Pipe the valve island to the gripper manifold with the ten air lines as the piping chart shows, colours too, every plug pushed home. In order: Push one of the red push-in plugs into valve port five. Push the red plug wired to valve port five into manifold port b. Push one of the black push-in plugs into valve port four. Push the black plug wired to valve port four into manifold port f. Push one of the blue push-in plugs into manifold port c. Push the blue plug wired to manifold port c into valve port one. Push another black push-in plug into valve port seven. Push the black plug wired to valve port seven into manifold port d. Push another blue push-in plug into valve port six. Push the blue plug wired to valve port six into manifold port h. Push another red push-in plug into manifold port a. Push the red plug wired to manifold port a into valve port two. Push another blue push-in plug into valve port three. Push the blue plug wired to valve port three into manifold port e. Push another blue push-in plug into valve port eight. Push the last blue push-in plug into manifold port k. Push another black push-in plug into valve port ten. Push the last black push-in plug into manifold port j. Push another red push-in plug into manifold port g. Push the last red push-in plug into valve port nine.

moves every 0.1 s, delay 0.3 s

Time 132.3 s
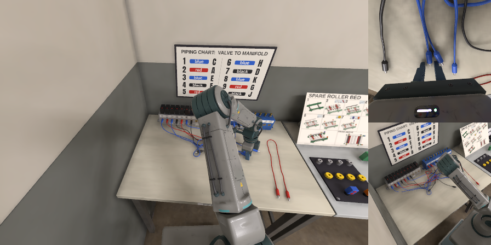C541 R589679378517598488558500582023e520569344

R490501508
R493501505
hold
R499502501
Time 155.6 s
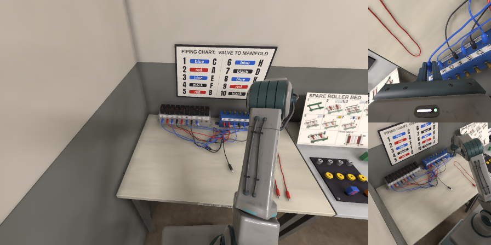C541 R620653410518596522421501561012e558559336

R521529516502480500500
R509534509501492500500
R501530505501498499500
R501523502
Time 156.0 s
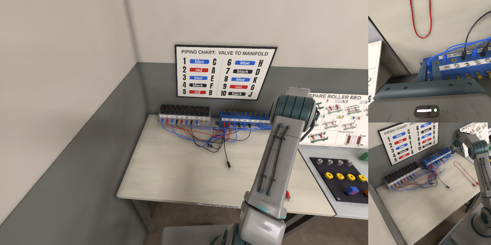C541 R634657420505595531401500516012e579573337

R501513500
hold
hold
hold
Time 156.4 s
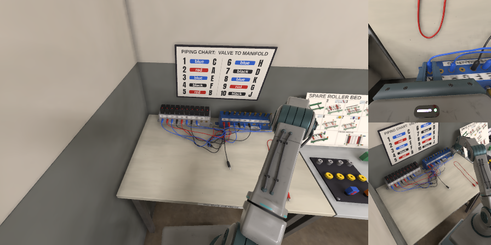C541 R636670422503595532400500508012e583581339

hold
hold
hold
hold
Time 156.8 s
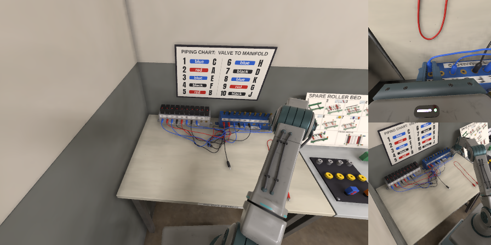C541 R636671422503595532400500508012e583582339

R500502502
R500502503
R500502506
R500500508
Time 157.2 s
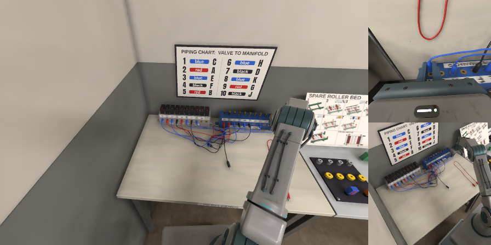C541 R636671422503595532400500508012e583582339

R501501509
R501502512
R501502511
R501502511
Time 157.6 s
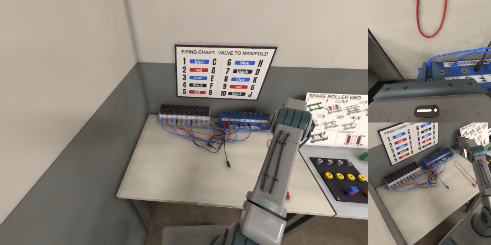C541 R636671425503595532400500508012e583584341

R502502511
R501502506
R501502503
R501502499
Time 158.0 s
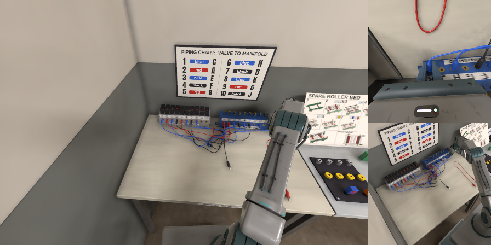C541 R636671428502595532400500508012e584589343

hold
R500502499
hold
hold
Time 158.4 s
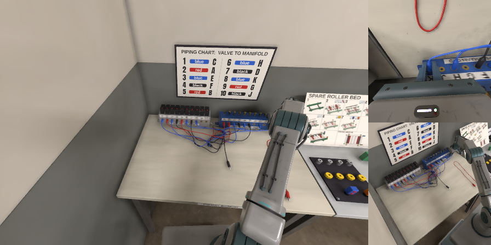C541 R636671427503595532400500508012e584587342

R500502500499500500510
R500502499499500500509
hold
hold
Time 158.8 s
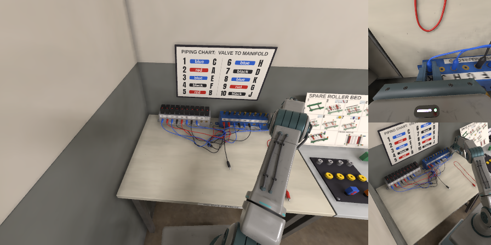C541 R636671427503594533400500509012e584587342

R496492499
R491478498500499501500
R479468494499496500509
R462468490497493500500
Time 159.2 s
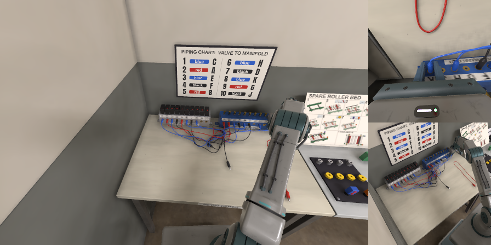C541 R636671427503595532400500509021e584587342

R448475488495489500500
R442484487493486500500
R439492487493485500500
R438496487492484499500
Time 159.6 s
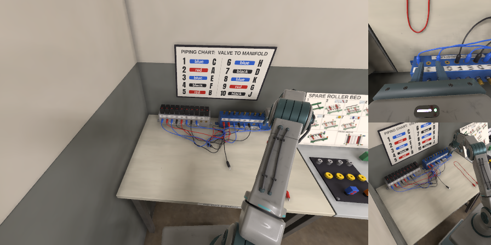C541 R624659424500596530400500501030e578575339

R438498486492483498500e467481497
R438500486492482498500e467485498
R439501486491481498500
R440501486491482497500
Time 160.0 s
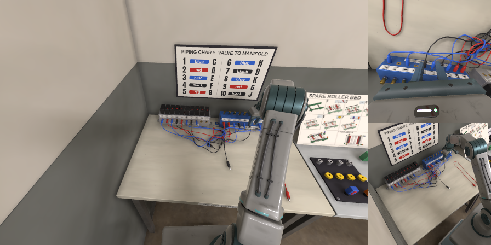C541 R598655418496598519402501478030e565562336

R440501487493483497500
R440501487493483496500
R442501487494484496500
R443501488494486496500
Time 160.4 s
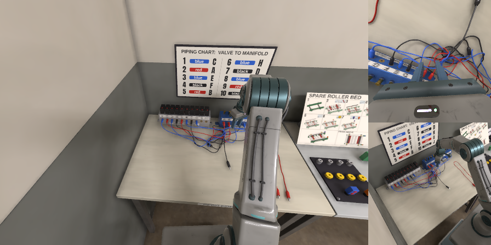C541 R571655412497600506412500452030e551556334

R449500489495488497500
R455501490497490498500
R464501492498493498500
R471501494498496499500
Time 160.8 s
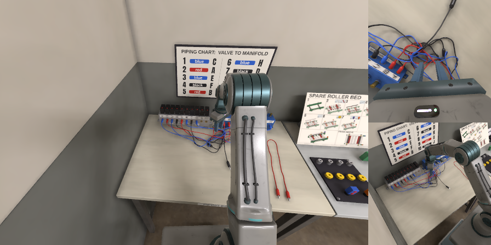C541 R546655407503600497425500433030e538553333

R480501496
R491500498500499500500
hold
hold
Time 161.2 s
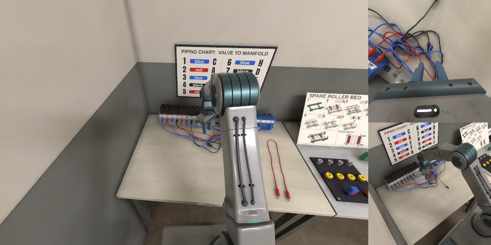C541 R531656404506600494432500427030e530552331

hold
R510510493503501504484
R519521485507501507500
R526528481510500511500
R525532481511500512500
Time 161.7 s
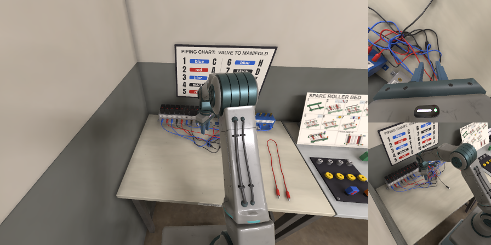C541 R530656403506600495432500426030e529551331

R521532484509500510500
R515529488506500507500
R509525493
R504519497501500501500
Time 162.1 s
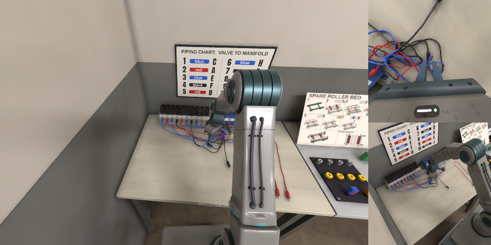C541 R539667396491599508432500427014e541548328

R501511499
R501505499
hold
hold
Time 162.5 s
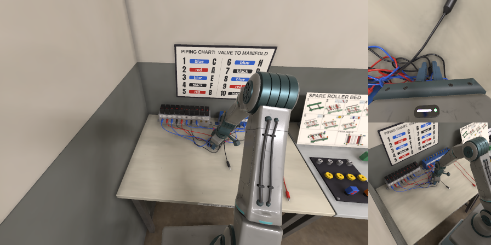C541 R544678393485598513432500427014e550551330

R500501500500500500486
hold
hold
hold
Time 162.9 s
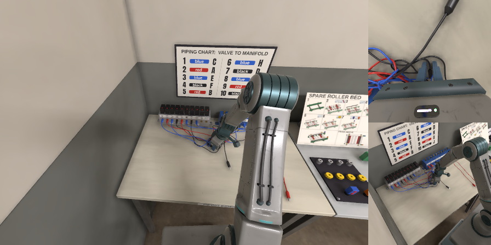C541 R544679393485598514432500427014e551552331

hold
hold
R502499497
R505498494
R507497493
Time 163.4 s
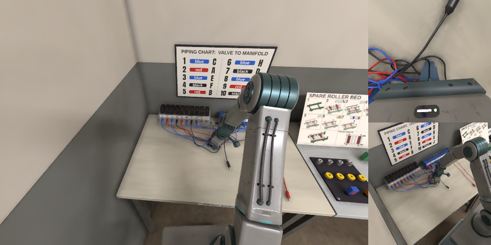C541 R544679393485598514432500427002e551552331

R508498492
R508500493
R506501494
R503500496
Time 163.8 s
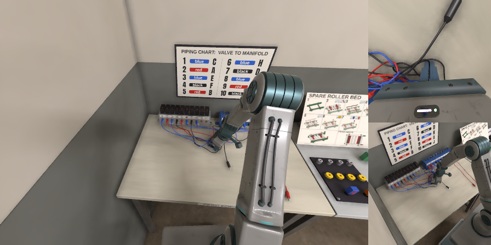C541 R546679390485598514432500427002e552551329

R502500498500500500520
hold
hold
hold
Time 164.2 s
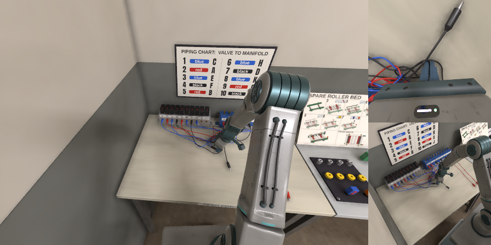C541 R548679388485598514432500427004e554550328

hold
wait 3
R498500500500488500500
R497501499500476500500e507504503
R498501498500473500500
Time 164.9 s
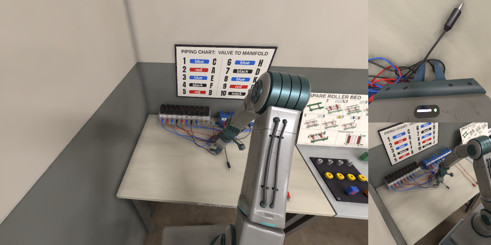C541 R549679388485598514432500427022e554550328

R497501498500475500500
R494501501500484499500
R489502504
R486501505500499500500
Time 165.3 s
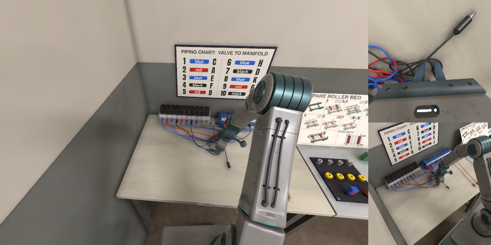C541 R548679388482598509454500411022e557551328

R488500504
R492501503
R497501502500500500477
R499501501
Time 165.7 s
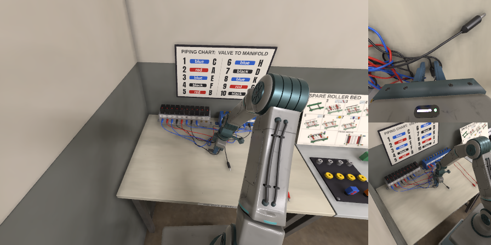C541 R544679389481598506468500405022e556553330

hold
hold
hold
hold
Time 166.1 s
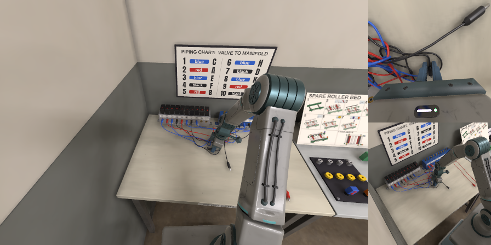C541 R541680390481598506468500405011e555553331

R501494497500494500500
R502487494500486500500
R503488493500478500500
R504494493500472500500
R504498493500469500500
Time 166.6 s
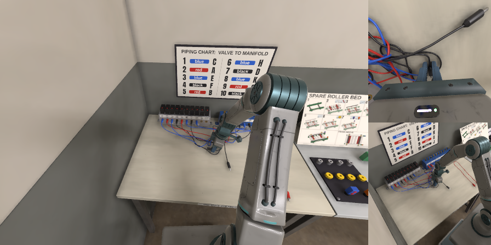C541 R542678389481598505474500403011e555552330

R504499493500469500500
R504499493499469500500
R504500493499469500500
R504502493500469500500
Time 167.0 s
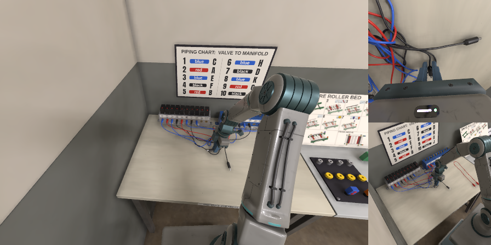C541 R543675386481598497517500401011e560552328

R504504493500471500500
R504509494500480500500
R503512495500490500500
R501508497500496500500
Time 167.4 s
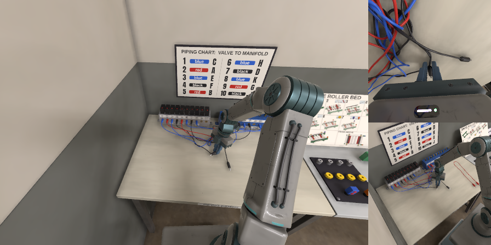C541 R545676383484598488560500420011e564554329

R500503499500499500517
hold
R500501500500500500500
hold
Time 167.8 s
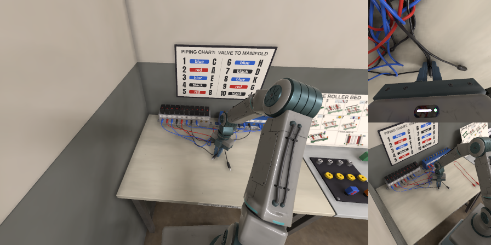C541 R546679381486598486571500430011e565557330

hold
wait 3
R500495500
R500491500500501500500
R497493498500505500500
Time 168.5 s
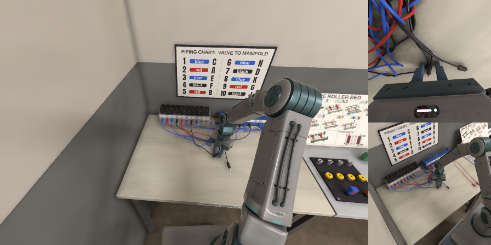C541 R546679381486598486571500430028e566557331

R494497496500509500500
R493500495500511500500
R494501496500511500500
R497505497500507500500
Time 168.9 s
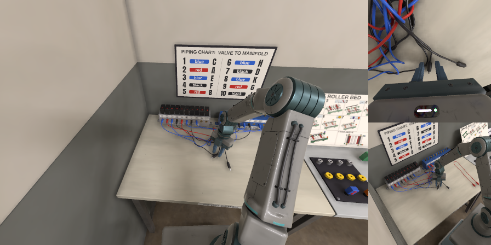C541 R545677380485598487567500426028e565555329

R499507499
R499505500
hold
R500500500
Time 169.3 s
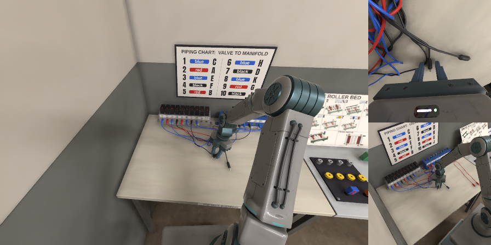C541 R543678379484598489557500418028e564554328

R500500500500500500472
hold
R500500500
hold
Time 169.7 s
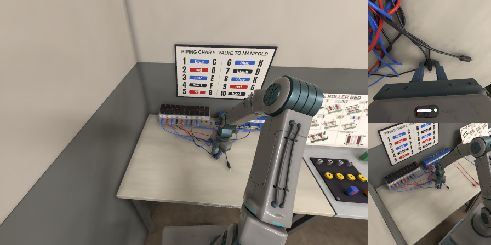C541 R543679379484598489557500418028e564554329

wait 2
R500483502500503500500
R499467504500509500500
R498461509500520500500
R497465515500530501500
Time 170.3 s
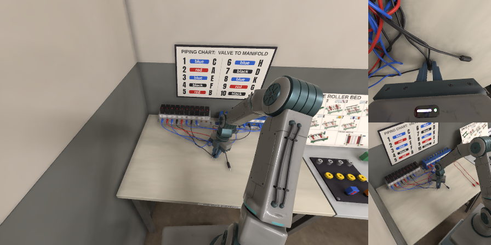C541 R543679379484598489557500418012e564554329

R496471520500534501500
R495477523499535500500
R495484526500535500500
R495489528500535501500
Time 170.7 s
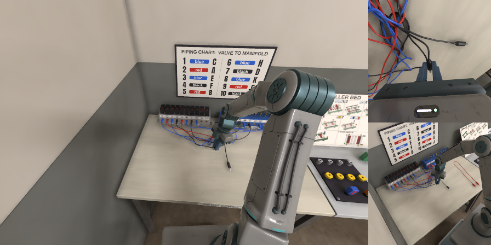C541 R542664383481598494532500405012e560547322

R496491528500536501500
R496493528500536500500
R496494528501535500500
R496495529501535500500
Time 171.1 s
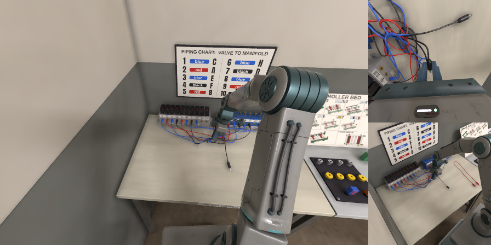C541 R540656394480598504479500402012e554545321

R497497529500535500500
R496499530500535500500
R496500531501536500500
R497502531501536500500
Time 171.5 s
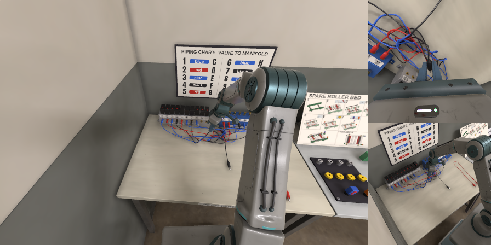C541 R538654407484598514432500427012e547546325

R497507533501535500500e470521521
R497514534500533500500
R498524525500523499500
R500532514501512499500
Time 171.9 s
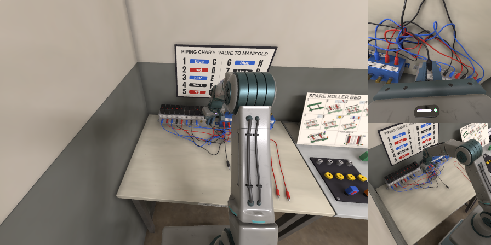C541 R537654420494598520404499472012e537552332

R501530506501505500500
R500522503
R500512501
hold
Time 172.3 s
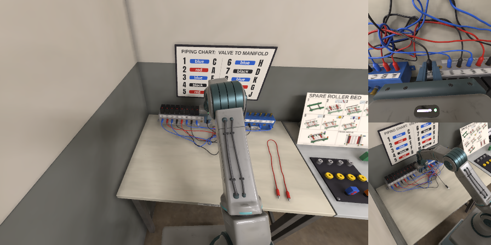C541 R536664431502598521400500507012e528563341

hold
hold
hold
hold
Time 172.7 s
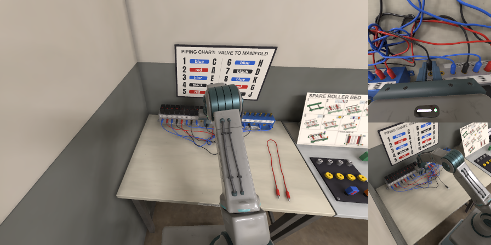C541 R536670431502598522400500509012e528566344

hold
R500500505
R500500510
R501500512
R501500511
R501500512
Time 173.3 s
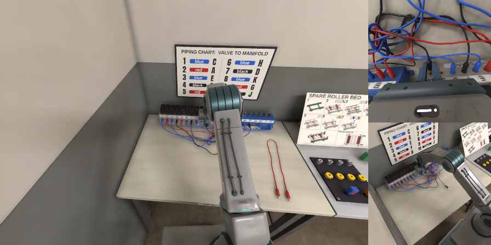C541 R536670432502598522400500508012e528567344

R500501511
R500501510
hold
R500500502
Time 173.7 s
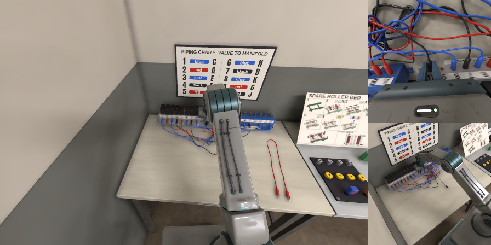C541 R537670436502598520400500509012e528570347

R500500499
R499500498
hold
hold
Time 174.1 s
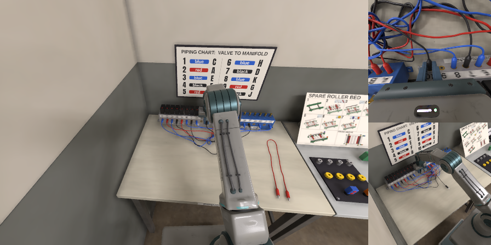C541 R537670437502598521400500509012e528571347

R500500498500500500510
R500500498500500500509
hold
R500500500
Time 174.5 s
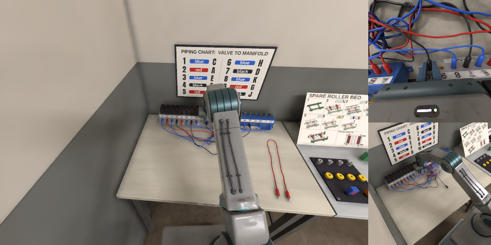C541 R537670436502598522400500509012e528570346

R501492498
R502477494499501500500
R504466485499510500509
R508467475498523501500
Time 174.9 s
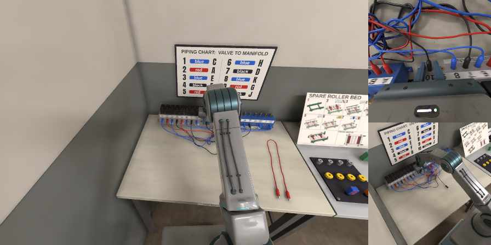C541 R537670436502598522400500509021e528570346

R510474469497532501500
R511482467496534501500
R510489467496535502500
R510493468497535502500
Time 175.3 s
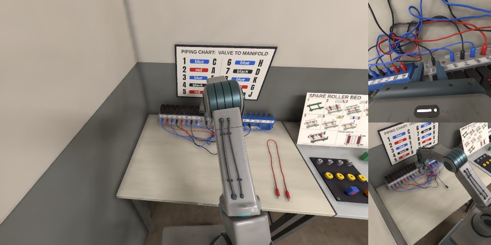C541 R539656428506598519405499531030e526561339

R510496469497534503500
R510497470497534503500
R510499471497534503500
R508500472498534503500
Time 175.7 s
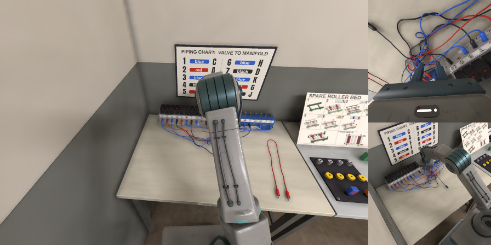C541 R543652414511599510434499575030e521554332

R508500472499535503500
R508500472499534503500
R508500472500534504500
R507501473500534504500
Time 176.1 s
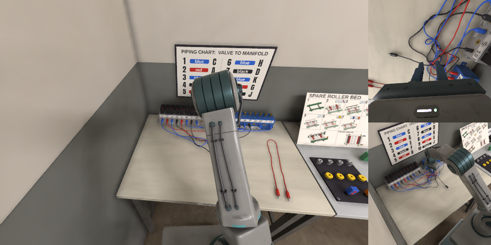C541 R547651401509600502480500598030e518550327

R508500473500534503500e495493489
R508501473501534503500e495492488
R508501472502534503500
R509500471502534503500
